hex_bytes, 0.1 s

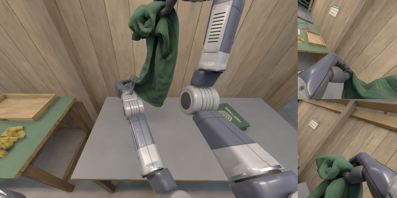R 35 43 518, -41 76 50, -48 -65 59, 5, tips 23 38 124, 21 61 127, 2 55 126, -12 52 119, -28 50 109. L -106 338 503, 27 29 92, 95 8 -30, 0, tips 15 -40 125, 21 -53 126, 5 -49 127, -12 -47 122, -28 -48 109. Base. Head 0 42. Camera 814, 0 67 74, 100 0 0

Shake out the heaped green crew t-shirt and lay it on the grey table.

7F07EC802800800800FFF80080080080080080080080080080080080080080080082E7D87DF7F07F582AFFF800800800800800800800800800800800800800800800800800800800800
